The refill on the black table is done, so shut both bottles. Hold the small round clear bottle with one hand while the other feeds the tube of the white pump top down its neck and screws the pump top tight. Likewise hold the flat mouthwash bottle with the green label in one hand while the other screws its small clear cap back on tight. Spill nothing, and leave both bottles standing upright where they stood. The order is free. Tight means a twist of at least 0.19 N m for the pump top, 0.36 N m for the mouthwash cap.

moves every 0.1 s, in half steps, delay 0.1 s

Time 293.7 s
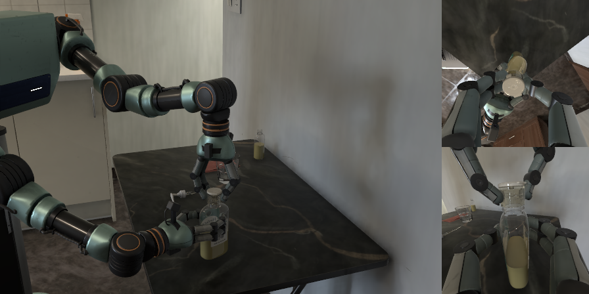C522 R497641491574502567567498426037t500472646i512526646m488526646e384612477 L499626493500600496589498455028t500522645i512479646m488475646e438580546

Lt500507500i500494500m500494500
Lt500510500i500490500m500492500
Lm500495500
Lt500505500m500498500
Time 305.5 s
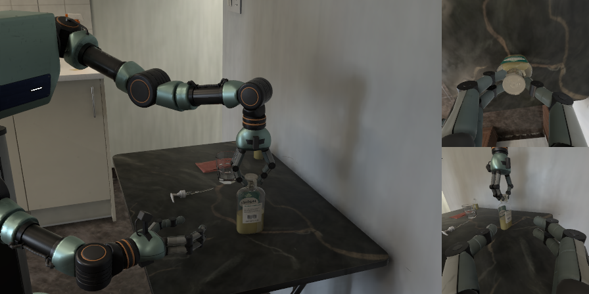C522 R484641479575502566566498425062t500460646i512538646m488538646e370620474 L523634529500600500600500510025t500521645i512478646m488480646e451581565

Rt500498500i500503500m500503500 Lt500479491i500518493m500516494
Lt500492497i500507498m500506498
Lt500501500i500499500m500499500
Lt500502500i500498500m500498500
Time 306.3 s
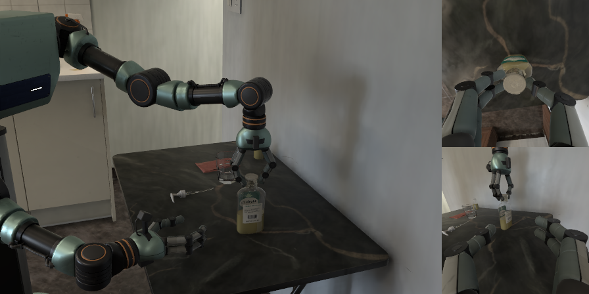C522 R484641479575502566566498425066t500458646i512541646m488541646e370620474 L523634529500600500600500510033t500525645i512475646m488476646e451581565

Li500493500
hold
L497496503
R497498501 L498476506500498500500
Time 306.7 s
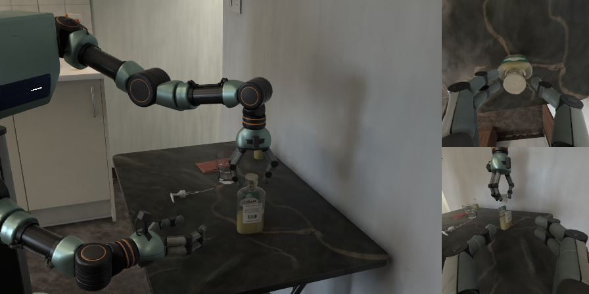C522 R484641479575502566566498425066t500458646i512541646m488541646e370620474 L523634529500600500600500510053t500536645i512466646m488466646e451581565

R497500501 L501452515499494502500
R496502500499500502500 L508444540497484503500
R496502500 L517452568496472505500
R497502501499500502500 L522470588496464505500
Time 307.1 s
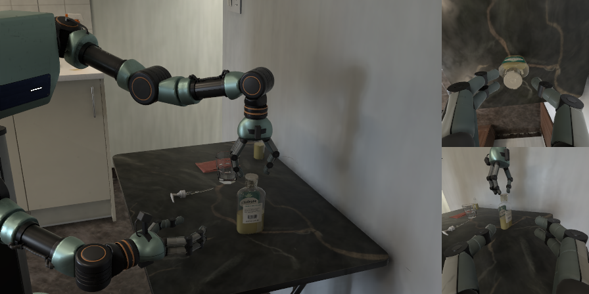C522 R484641479575502566566499425066t500458646i512541646m488541646e370620474 L524627532499600499599501515053t500536645i512465646m488465646e453579567

R497504503501498503500 L522482594496460505500
R497504501 L517496594496462505500
R496504500499500502500 L517500594497462503500
R496504500499500502500 L515506596497460501500
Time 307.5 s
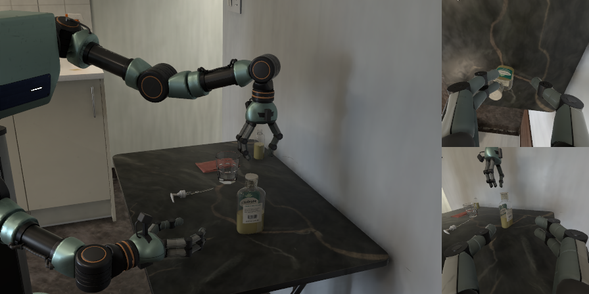C522 R484643479574503567567500426066t500458646i512541646m488541646e371620473 L529623550496600496591505540053t500536645i512465646m488465646e456580578

R496504500500500504500 L512508592500462500500
R496504500 L511508594500462500500
R494506500499498502500 L508510595501462498500
R494506500499498502500 L507512595501462498500
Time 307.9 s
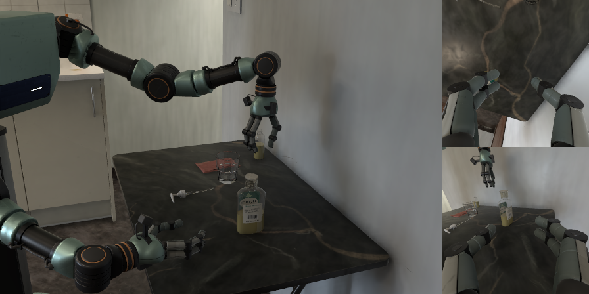C522 R483644479574505567567501425066t500458646i512541646m488541646e370620473 L532625570497600494577506564053t500536645i512465646m488465646e458584591

R496504499 L504512596501462496500
R496504500501500503500 L504510596500462496500
R496504500500500504500 L501510597500462496500
R496504500 L499510598502462494500
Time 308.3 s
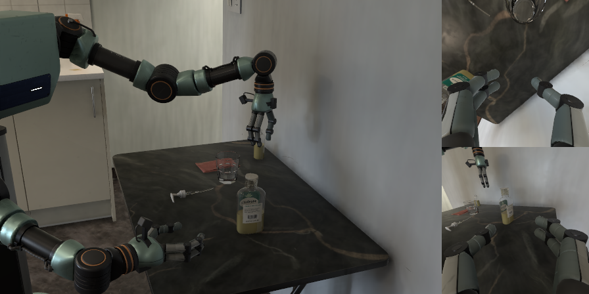C522 R483646479574506567567503426066t500458646i512541646m488541646e370620473 L534628593502600493553505584053t500536645i512465646m488465646e456588607

R496502499 L497508597502462494500
R496502499499498502500 L497506597500462494500
R496502499 L497506602501460492500
R496502500501500503500 L497504604501462492500
